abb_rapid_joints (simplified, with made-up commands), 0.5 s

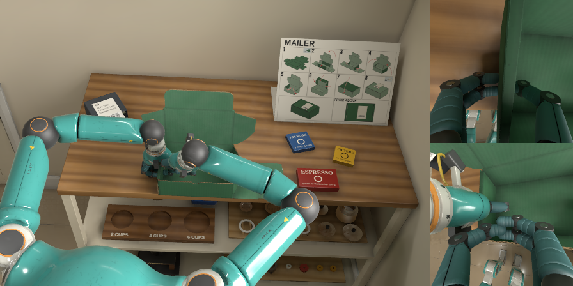R joints 118 64 -65 119 -101 73 -16, 537 -35 103, 40 34 -85, 25 -93 -26, 0, tips 0 -2 126, 12 1 129, -12 1 129. L joints 129 47 -88 92 -87 77 -4, 568 27 14, 15 -3 -99, 21 -98 7, 4, tips 0 11 129, 12 -10 129, -12 -11 129. Torso joints 300. Base. Camera -344 -314 1234, 66 12 -74, 23 -97 4
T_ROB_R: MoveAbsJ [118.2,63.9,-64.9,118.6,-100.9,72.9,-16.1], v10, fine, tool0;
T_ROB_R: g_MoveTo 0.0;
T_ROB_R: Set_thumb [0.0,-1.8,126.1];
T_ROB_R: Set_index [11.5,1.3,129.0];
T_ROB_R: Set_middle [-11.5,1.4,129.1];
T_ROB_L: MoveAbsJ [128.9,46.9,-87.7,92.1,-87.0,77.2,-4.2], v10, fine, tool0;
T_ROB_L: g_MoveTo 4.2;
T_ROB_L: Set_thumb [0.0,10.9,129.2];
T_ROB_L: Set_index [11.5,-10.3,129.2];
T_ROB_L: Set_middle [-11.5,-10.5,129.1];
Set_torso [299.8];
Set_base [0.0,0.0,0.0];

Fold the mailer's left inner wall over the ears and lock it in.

T_ROB_R: MoveAbsJ [118.1,78.6,-63.6,121.0,-94.4,76.7,-0.9], v300, fine, tool0;
T_ROB_R: g_MoveTo 12.7;
T_ROB_R: Set_thumb [0.0,-16.0,130.0];
T_ROB_R: Set_index [11.5,15.1,130.6];
T_ROB_R: Set_middle [-11.5,15.2,130.7];
T_ROB_L: MoveAbsJ [130.0,47.7,-87.7,100.6,-87.7,77.5,7.0], v100, fine, tool0;
T_ROB_L: g_MoveTo 0.6;
T_ROB_L: Set_thumb [0.0,-4.0,118.3];
T_ROB_L: Set_index [11.5,2.8,122.2];
T_ROB_L: Set_middle [-11.5,1.5,123.1];
Set_torso [298.7];
Set_base [0.0,-0.1,0.0];
